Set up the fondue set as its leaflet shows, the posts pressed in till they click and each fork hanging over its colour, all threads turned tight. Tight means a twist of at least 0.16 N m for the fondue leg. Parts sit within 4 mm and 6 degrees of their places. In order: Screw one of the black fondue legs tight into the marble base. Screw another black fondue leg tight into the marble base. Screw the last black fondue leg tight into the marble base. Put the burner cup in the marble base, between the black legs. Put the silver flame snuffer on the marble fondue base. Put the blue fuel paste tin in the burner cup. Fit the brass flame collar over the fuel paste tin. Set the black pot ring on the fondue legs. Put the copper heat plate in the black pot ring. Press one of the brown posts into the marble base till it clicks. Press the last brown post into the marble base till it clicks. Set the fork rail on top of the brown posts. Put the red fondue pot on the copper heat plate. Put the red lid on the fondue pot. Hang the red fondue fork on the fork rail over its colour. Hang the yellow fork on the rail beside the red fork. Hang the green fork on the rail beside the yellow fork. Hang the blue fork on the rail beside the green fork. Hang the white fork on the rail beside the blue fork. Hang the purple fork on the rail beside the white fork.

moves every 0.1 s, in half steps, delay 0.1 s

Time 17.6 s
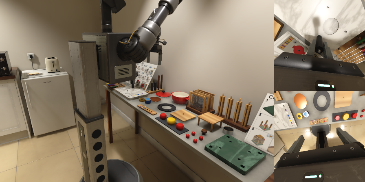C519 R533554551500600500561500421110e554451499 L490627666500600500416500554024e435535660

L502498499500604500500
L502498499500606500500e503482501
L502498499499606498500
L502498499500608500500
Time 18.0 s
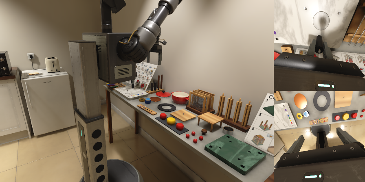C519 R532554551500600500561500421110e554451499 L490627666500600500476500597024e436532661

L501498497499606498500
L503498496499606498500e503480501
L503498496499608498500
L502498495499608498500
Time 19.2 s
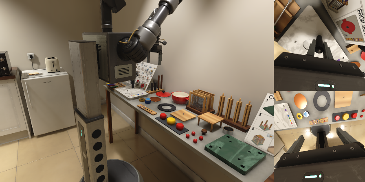C519 R533554551500600500561500421110e554451500 L491627666500600500586500448024e441523660

L497498495498608501500
Re499500498 L497498495498606501500e498500501
L495498496500606500500
L495498496500606500500e495504503
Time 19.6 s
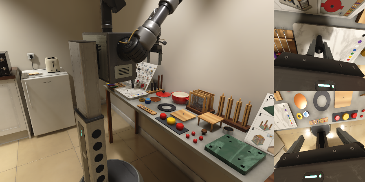C519 R533554551500600500561500421110e554451499 L491627666500600500524500403024e441522660

L495498496500608500500
L496498497500608500500e498498501
L496498497500606500500e496506500
L495498498500606500500
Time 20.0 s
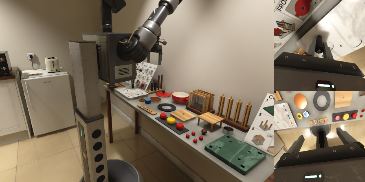C519 R533554551500600500561500421110e554451499 L491627666500600500447500415024e441522660

L496498500500606500500
L497498499500600500500
L497498499500564500500
hold
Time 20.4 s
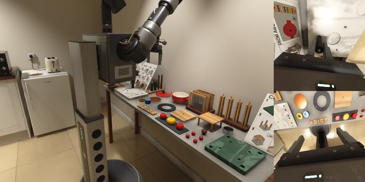C519 R533554551500600500561500421110e554451499 L491627666500600500404500471024e442520660

hold
L498498501500500500500
hold
hold
L498498501500480500510
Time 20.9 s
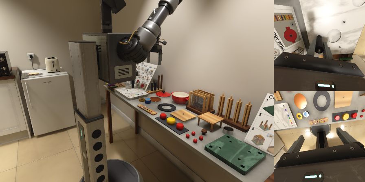C519 R533554551500600500561500421110e554451499 L491627666500600500403500476024e442520660

L498498501500456500509
L498498501500428500500
L499498498500406500500
L499500498500396500500
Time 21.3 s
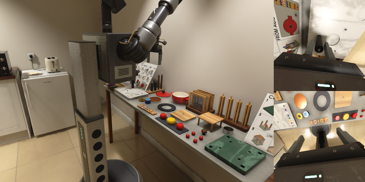C519 R533554551500600500561500421110e554451499 L490627666500600500425500433033e440522661

L502500499500392500500
L500500500500394500500e494512501
L500500500500394500500
L500500500500392500500
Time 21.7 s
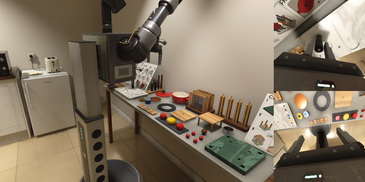C519 R533554551500600500561500421110e554451499 L491627666500600500494500400033e439526661

L500500500500390500500
L500498500500392500500
L500500500500394500500
L499500498498392501500e500512500
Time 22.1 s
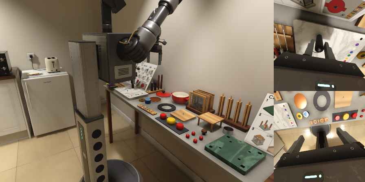C519 R533554551500600500561500421110e554451499 L490627666500600500567500426033e437530661

L499500498500392500500
L500500500500394500500
L500500500500392500500
L500498500500394500500
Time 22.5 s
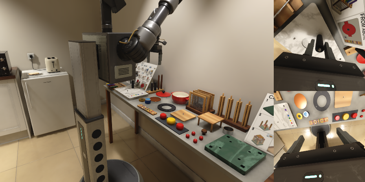C519 R533554551500600500561500421110e554451500 L490627666500600500600500496033e436533661

L502500499500394500500
L500500500498394501500e497510499
L502500499498392501500
L499500498501392502500e504502500
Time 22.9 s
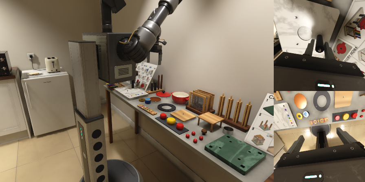C519 R533554551500600500561500421110e554451499 L491627666500600499574500568033e435535660

L499500498501392502500e504498500
L502498499500392500500
L500500500500394500500e500496500
L500500500500392500500
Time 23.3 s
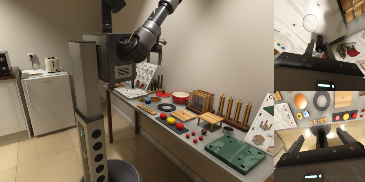C519 R533554551500600500561500421110e554451499 L490627666500600500503500600033e435535660

L502498499500394500500e500500500
L499500498500392500500e503498501
L500498500500394500500
L500500500500394500500e497506499
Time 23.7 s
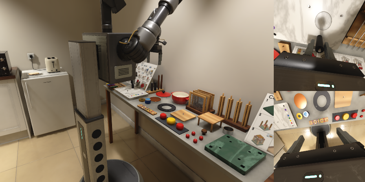C519 R533554551500600500561500421110e554451499 L491627666500600500431500573033e435535660

L498500501500402500500
L500500500500436500500
hold
hold
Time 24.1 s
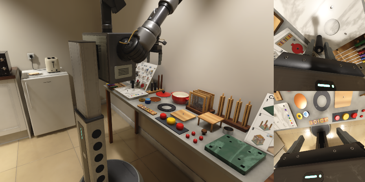C519 R533554551500600500561500421110e554451499 L490627666500600500406500533033e435537660

L500498500500500500500
hold
L500500500500504500467
L500500500500520500500
L501500497500540500500
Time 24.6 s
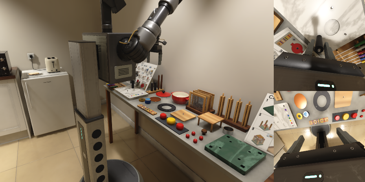C519 R533554551500600500561500421110e554451499 L490627666500600500406500535025e435537660

L499500498500570500500
L499500498500594500500e505486502
L499500498500606500500
L501500497500608500500
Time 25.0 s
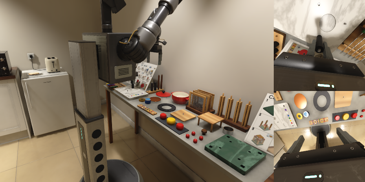C519 R533554551500600500561500421110e554451499 L490627666500600500439500579024e436534660

L501498497500608500500e503482501
L501498497499606498500
L501498497499608498500
L501498497500606500500
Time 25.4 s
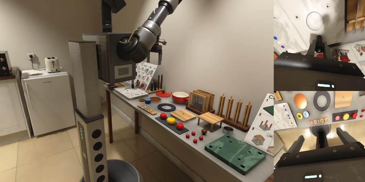C519 R533554551500600500561500421110e554451500 L490627666500600500513500599024e436531661

L501498497500608500500e507482501
L500498496500606500500
L500498496500606500500
L500498496500608500500e509480500
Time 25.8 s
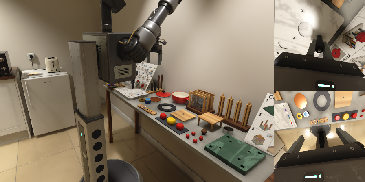C519 R533554551500600500561500421110e554451499 L490627666500600500579500561024e438528661

L500498496500610500500
L500498496500608500500
L500498496500608500500
L499498494500608500500
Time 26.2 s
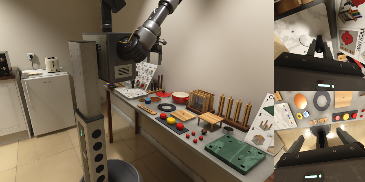C519 R533554551500600500561500421110e554451500 L491627666500600500599500485024e440525661

L497498495500606500500e510478502
L497498495500608500500e506484499
L497498495500608500500
L497498495500608500500e501496502
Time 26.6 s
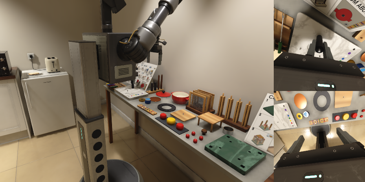C519 R533554551500600500561500421110e554451499 L491627666500600500560500420024e441522660

L498498496500608500500e496506502
L498498496500606500500
L496498497500608500500e496502502
L496498497500606500500
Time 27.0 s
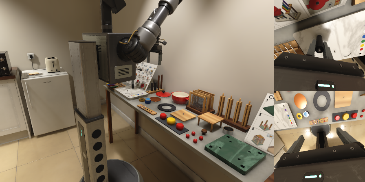C519 R533554551500600500561500421110e554451499 L491627666500600500485500401024e441522660

L496498497500606500500e496502502
L496498497500606500500
L497498499500608500500
L497498499500600500500
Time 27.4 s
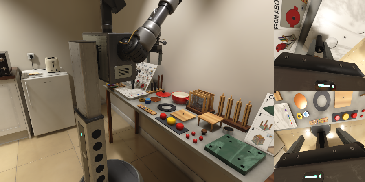C519 R533554551500600500561500421110e554451499 L491627666500600500419500441024e442521660

L497498499500562500500
L497498499500524500500
hold
hold
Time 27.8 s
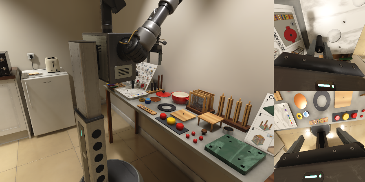C519 R533554551500600500561500421110e554451499 L491627666500600500403500476024e442520660

L497498499500478500510
L497498499500456500509
L497498499500426500500
L500498500500404500500
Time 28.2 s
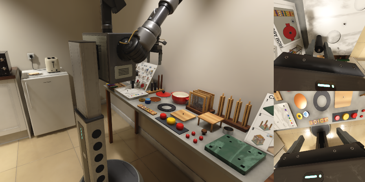C519 R533554551500600500561500421110e554451499 L490627666500600500410500457034e441521660

L500500500500394500500
L502500499500394500500
L502500499500392500500
L500498500500392500500
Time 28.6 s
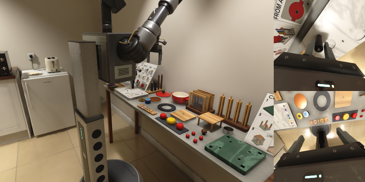C519 R533554551500600500561500421110e554451499 L490627666500600500466500406033e439525661

L498500501500394500500
L500500500500392500500e496510500
L500500500500392500500
L502500499500394500500
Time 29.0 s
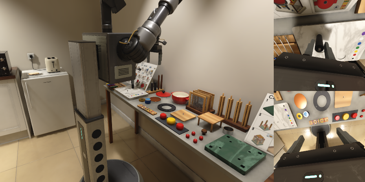C519 R533554551500600500561500421110e554451500 L490627666500600500543500410033e437528661

L499500498500392500500
L500498500500394500500
L500500500500394500500
L500500500500392500500
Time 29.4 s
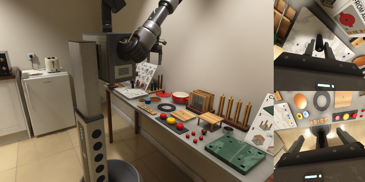C519 R533554551500600500561500421110e554451500 L491627666500600500594500467033e436532661

L500500500498392501500e497510499
L500500500498392501500
L502500499501394502500
L499500498501394502500e502508499
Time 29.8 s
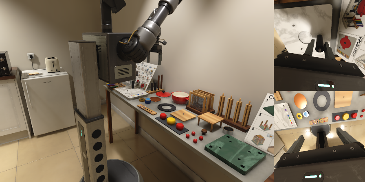C519 R533554551500600500561500421110e554451499 L490627666500600499590500543033e435535660

L499500498500392500500e503496501
L500498500500394500500
L500500500500394500500e497504499
L499500498500392500500e503498501
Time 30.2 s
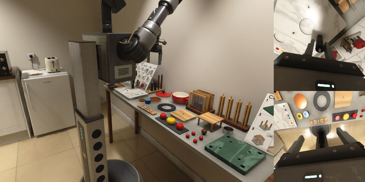C519 R533554551500600500561500421110e554451499 L490627666500600500532500595033e435535660

L502500499500394500500
L502498499500392500500e497504499
L499500498500392500500e500498500
L500500500500392500500
